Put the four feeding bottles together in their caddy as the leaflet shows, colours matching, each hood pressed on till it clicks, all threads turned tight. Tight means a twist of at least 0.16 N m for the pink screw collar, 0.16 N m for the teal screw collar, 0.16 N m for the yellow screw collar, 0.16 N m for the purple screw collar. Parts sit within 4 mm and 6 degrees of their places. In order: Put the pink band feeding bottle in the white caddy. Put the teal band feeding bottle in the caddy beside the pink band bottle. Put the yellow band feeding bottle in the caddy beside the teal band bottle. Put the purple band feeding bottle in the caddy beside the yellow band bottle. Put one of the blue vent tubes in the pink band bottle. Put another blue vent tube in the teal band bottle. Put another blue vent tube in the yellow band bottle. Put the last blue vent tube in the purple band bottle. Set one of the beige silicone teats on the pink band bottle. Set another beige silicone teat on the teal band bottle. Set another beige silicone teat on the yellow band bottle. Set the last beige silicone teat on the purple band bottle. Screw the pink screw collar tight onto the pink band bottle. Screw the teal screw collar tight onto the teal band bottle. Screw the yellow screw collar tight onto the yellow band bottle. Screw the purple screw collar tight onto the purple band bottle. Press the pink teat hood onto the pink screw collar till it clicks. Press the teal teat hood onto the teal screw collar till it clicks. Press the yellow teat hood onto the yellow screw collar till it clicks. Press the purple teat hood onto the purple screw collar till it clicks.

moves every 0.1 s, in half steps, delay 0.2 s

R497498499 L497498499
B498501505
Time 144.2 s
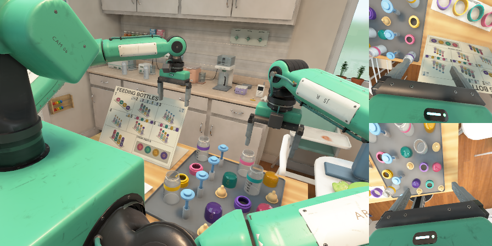C525 R567579385500600499590500456110e595538298 L494574459500600500410500544110e403531439

B492504519
L493498499 B484508536
B477511550
B473513560
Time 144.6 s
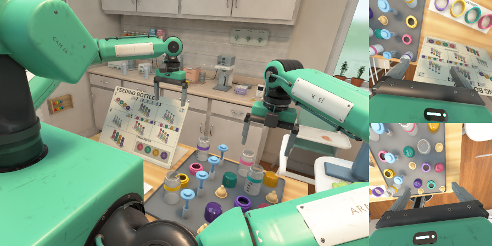C525 R563579389499600499591501459110e594538301 L487574460499600500409499541110e399531437

B472513563
B474512559
B478510549
B485507535
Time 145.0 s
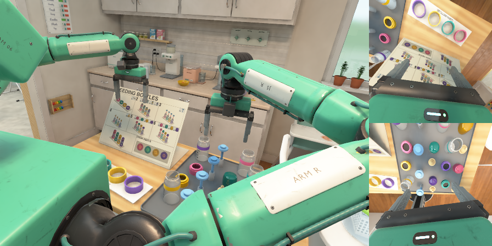C525 R538578400500600499596500474110e583537319 L452574458500600500404500526110e367531421

B493504518
hold
hold
hold
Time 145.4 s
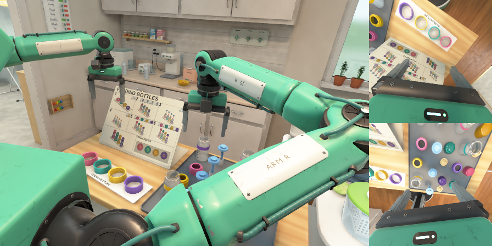C525 R522578405500600499599500484110e575538331 L430574454500600500401500516110e350531409

hold
hold
hold
hold
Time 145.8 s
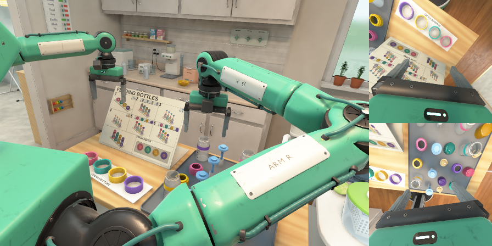C525 R523579406500600499599500484110e575538330 L431574454500600500401500516110e350531409

hold
hold
R500498498500500500462 L495500495501500492466
R502500502 L493504493500498484500
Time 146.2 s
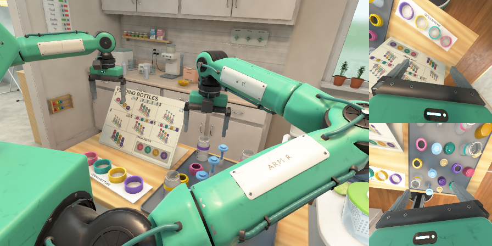C525 R523579406500600499599500484110e575538330 L431574454500600500401500516110e350531409

R507504505500502500500 L490508489498494472500
R511506509 L488512485497492462500
R518510512500504500500 L486516484496490454500
R522512515 L485518482494488452500e412552488
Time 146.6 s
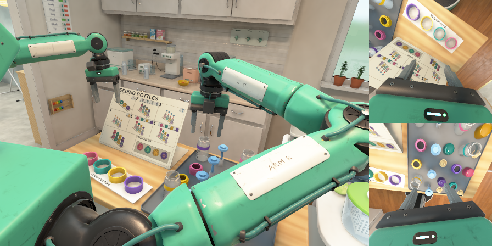C525 R524580407499600499599501483072e575538331 L430575453515599499402515513076e343534409

R527514519502504498500 L485518482492484455500e415556483
R531516520502506498500 L487518482490482455500e419564481
R535518521500506500500 L485520482488482455500e422566476
R535518523500506500500 L481522482486480457500
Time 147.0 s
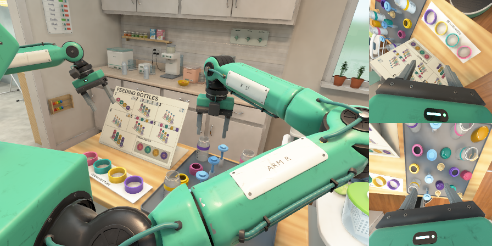C525 R530583411500600500598500480072e575540331 L427579450547588498412547502076e323545406

R533518524502506500500 L481522482484478460500
R533518522502506500500 L481524482482478460500
R533518522500506500500 L479524483482476460500
R535518523500504498500 L479524483481474462500
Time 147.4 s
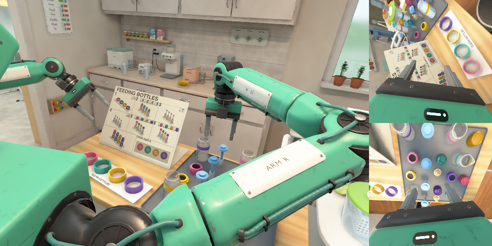C525 R537587415499600500597500476072e576542332 L424584447570572499429569485076e307559400

R535518523502504498500 L479526483479474464500
R533516522502506500500 L478528485479474466500
R533518522500506500500 L478528485477472467500
R535518521500506500500 L478530485478472469500e462532457
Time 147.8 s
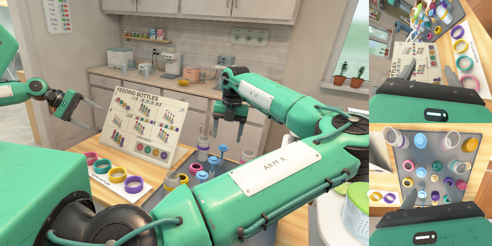C525 R545592421500600500596500472072e576544334 L419590443588547506459582460076e294571390

R535518523502506498500e492500517 L476532487476472469500
R535518523502506498500 L476532489476470471500
R533516524502504500500 L476534487474470471500
R535520521500506500500 L476536487474470473500
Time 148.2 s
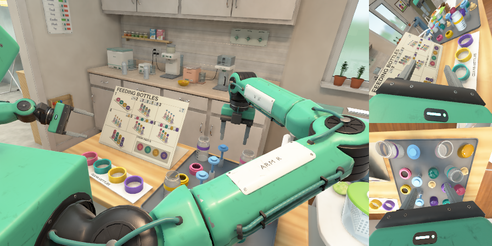C525 R553596427500600500595500468072e575546336 L415597441594528519489579440076e285578380

R535518521500506500500 L478534489474470473500
R535518521500506500500 L479534491474468473500
R535518523 L479536491474468475500
R533518524502504498500 L479536493472468475500
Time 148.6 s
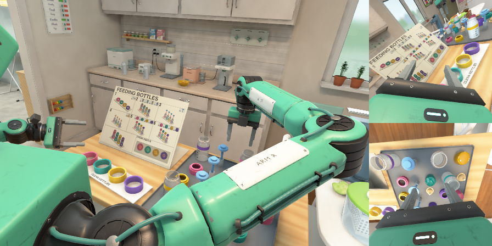C525 R560600431500600500593500464072e574547339 L410604439593516535515567428076e280585372

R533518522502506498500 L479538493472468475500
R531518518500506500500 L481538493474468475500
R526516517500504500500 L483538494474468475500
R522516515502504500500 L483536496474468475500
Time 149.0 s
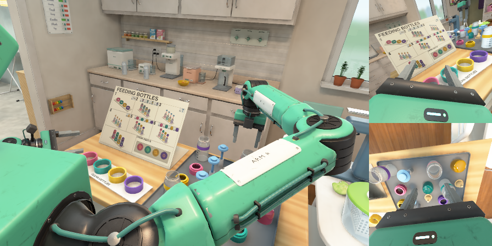C525 R569605437500600500592500460072e573549343 L405613438582508556548543423076e278593365

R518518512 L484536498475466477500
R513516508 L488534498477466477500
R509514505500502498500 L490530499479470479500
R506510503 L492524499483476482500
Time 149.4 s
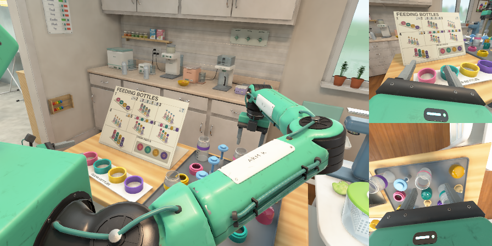C525 R573609440500600500591500458072e571551347 L401622437568507573572518432076e278601362

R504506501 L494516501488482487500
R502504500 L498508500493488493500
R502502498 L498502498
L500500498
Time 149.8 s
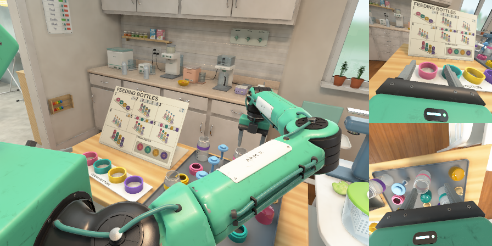C525 R575611441500600500591500458072e571552348 L400626438557509582582502443076e281608363

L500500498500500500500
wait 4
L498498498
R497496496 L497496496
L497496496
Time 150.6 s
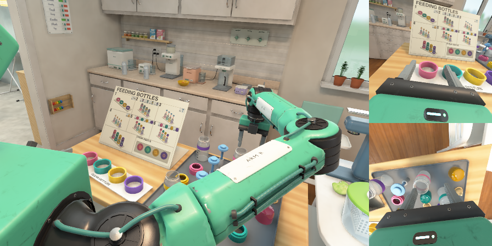C525 R575612441500600500591500458072e571553348 L400627438555509583584500445076e282610363

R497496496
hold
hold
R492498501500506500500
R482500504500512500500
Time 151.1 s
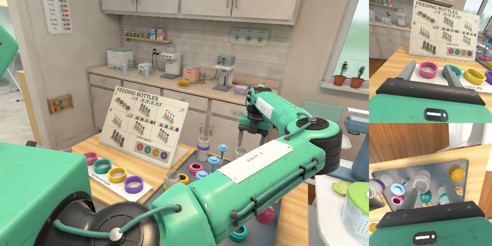C525 R575611441500600500591500458072e571552348 L400627438555509583584501445076e282609363

R471502510500518502500e487492520
R467506512500524502500
R477514509500526500500
R488528502500526500500
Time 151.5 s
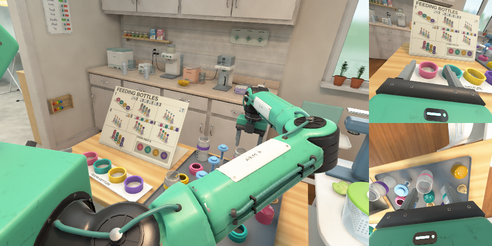C525 R572612443500600500587500450072e570552350 L400627438555509583584501445076e282609363

R496538499502528500500
R499544496500528500500
R500542498500528500500
R498536498500524500500
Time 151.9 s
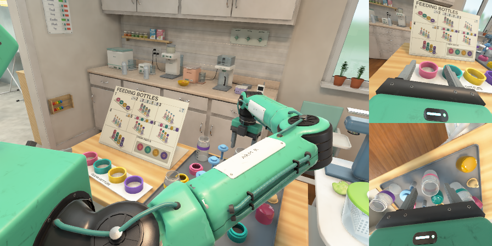C525 R568618444500600500575500434072e569553351 L400627438555509583584500445076e282609363

R498526498502518500500
R500516498502512502500
hold
R499500496500502500500
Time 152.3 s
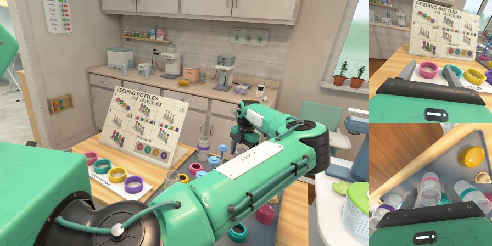C525 R568626444500600500562500421072e569556352 L400627438555509583584500445076e282609363

hold
hold
hold
R500498498500500500460
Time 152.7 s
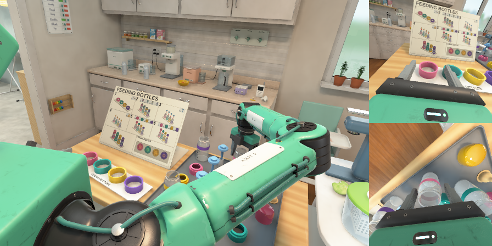C525 R568627444500600500560500420072e569557352 L400627438555509583584500445076e282609363

R500498498500500500460
R498498498500500500460
R498498498500500500490
R498488498500500500490
R498472498500500500490
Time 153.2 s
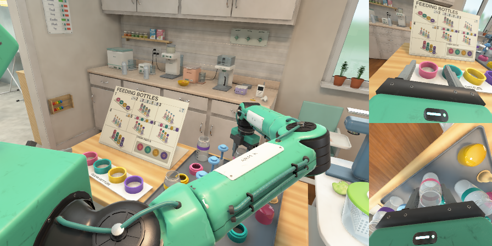C525 R568627444500600500560500420054e569557352 L400627438555509583584500445076e282609363

R496446499500500500490
R490418497
R482398498500498500500e488456502
R475392497
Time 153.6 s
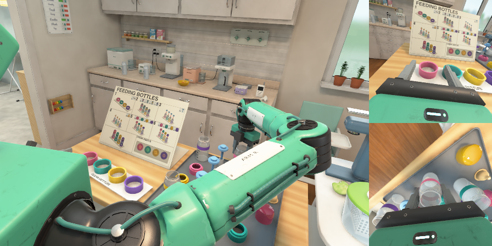C525 R568622444500600500560500420053e569555352 L400627438555509583584501445076e282609363

R464396499500498500500
R449406499500496500500
R429430499500496498500
R407462498500494500500
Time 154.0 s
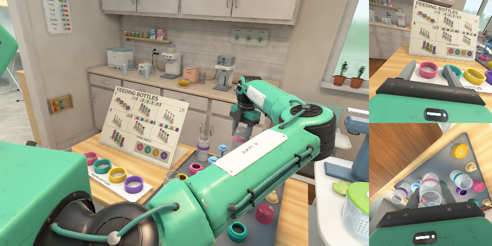C525 R563600444499600500561500420053e567545351 L400627438555509583584500445076e282609363

R393486498500494500500e477480521
R389494499500494500500e473480524
R387496499500492500500e470484530
R387498497500492502500e468488533
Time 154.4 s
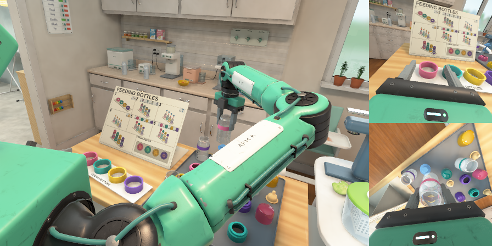C525 R544590444500600500564500423053e563540353 L400627438555509583584500445076e282609363

R387498497500494502500
R389498499500494502500
R389498499500492500500
R389500499500492500500e451488541
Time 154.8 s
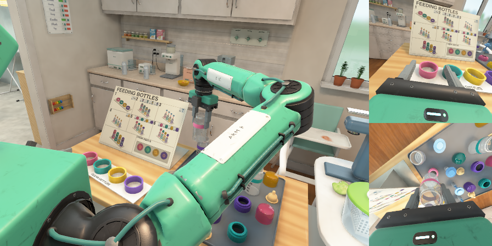C525 R520590445500600500568500426053e557536359 L400627438555509583584500445076e282609363

R389504497500494502500e447488541
R391510497500494502500e447494541
R391516499500492500500e441500544
R391520499500492500500e436502547
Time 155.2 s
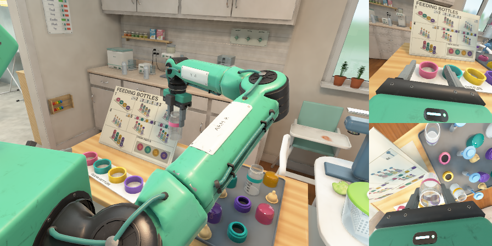C525 R496590445500600500571500430053e547533368 L400627438555509583584500445076e282609363

R393522498500494502500e435506545
R393522498500494502500e433508543
R393524496500494502500e429510542
R393524496502492500500e424510538
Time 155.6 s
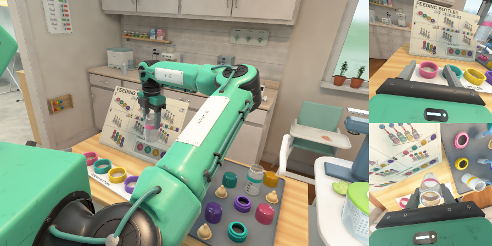C525 R472595446500600500575499434053e534533377 L400627438555509583584500445076e282609363

R395524498502492500500e420514537
R395522498500494500500e416516536
R395522498500494502500e414518532
R393522498500492502500
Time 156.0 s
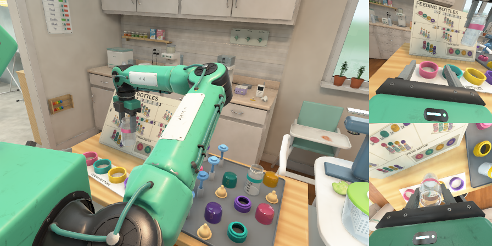C525 R448600446501600500578499438053e518535386 L400627438555509583584500445076e282609363

R393522498502494502500
R395522498502494500500
R405528497500494500500
R421532497500494502500
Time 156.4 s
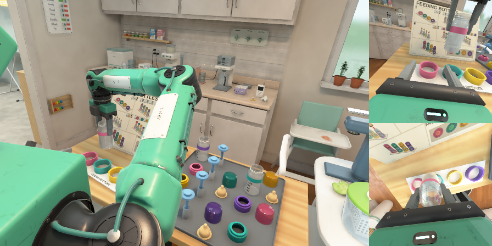C525 R428605447500600499581499441053e499539392 L400627438555509583584500445076e282609363

R447534497
R473528498
R492518497
R500508498
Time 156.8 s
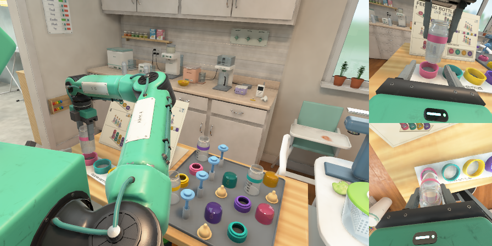C525 R407613447500600500583500445053e483545394 L399627438555509583584500445076e282609363

hold
hold
hold
hold
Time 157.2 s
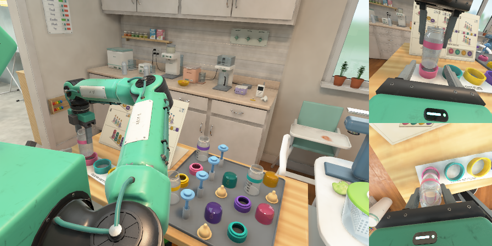C525 R406616447500600500583500445053e482547395 L400627438555509583584500445076e282609363

hold
hold
R506498497
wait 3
R504508501
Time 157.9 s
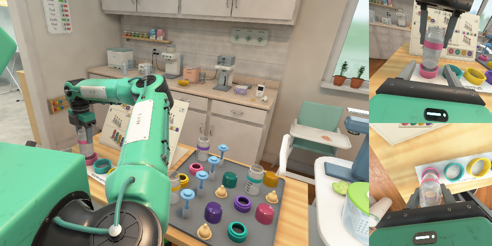C525 R406616447500600500583500445053e482547395 L400627438555509583584500445076e282609363

R505518503
R504526501
R502528498500500498500e488512502
R501530496
R501528496
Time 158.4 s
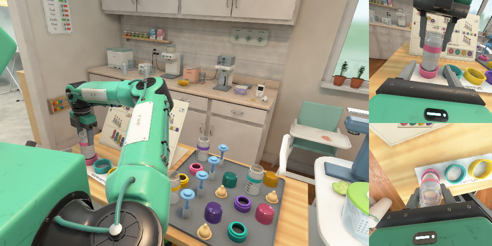C525 R407619448500600500583500445053e482549395 L400627438555509583584500445076e282609363

R502522498
R502514498
R501508496
R501506496
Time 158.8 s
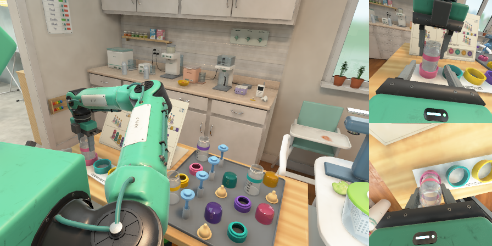C525 R407626448501600500583499445053e481551396 L400627438555509583584500445076e282609363

hold
hold
R501506496500498500519
hold
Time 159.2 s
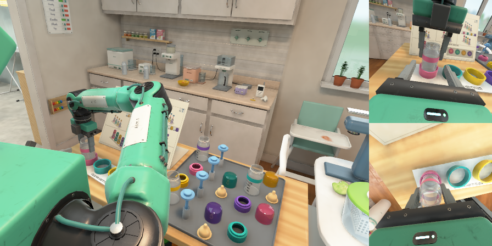C525 R407626448501600500583499445053e481552396 L400627438555509583584500445076e282609363

hold
hold
R504488497
R502472498
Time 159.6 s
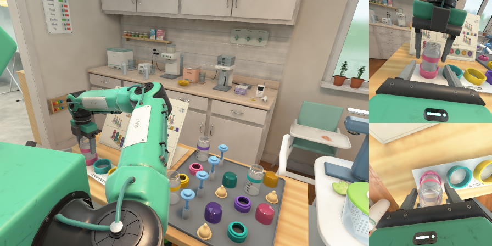C525 R407627448501600500584499445072e481552396 L400627438555509583584500445076e282609363

R502448498
R504420497
R522410495
R547422490
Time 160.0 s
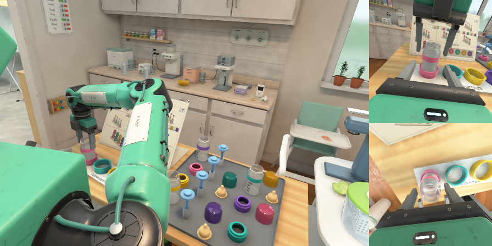C525 R407620448501600500584499445072e481549395 L400627438555509583584500445076e282609363

R575448486
R594474481e585472486
R606492478
R610498477
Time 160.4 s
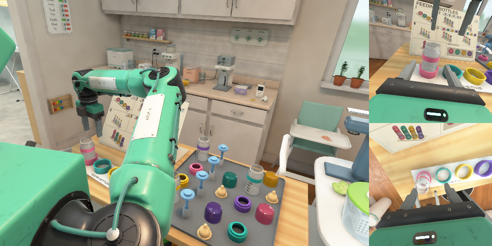C525 R416606446501600500584499445072e491540393 L399627438555509583584500445076e282609363

R610502477
R610500477
R610500477e588494466
R608500479
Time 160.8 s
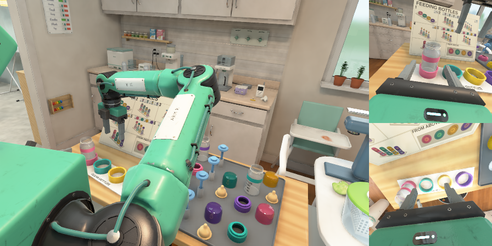C525 R441606441501600500584500445072e513537388 L400627438555509583584500445076e282609363

R608500477
R610500477
R610500479e578504451
R608500479
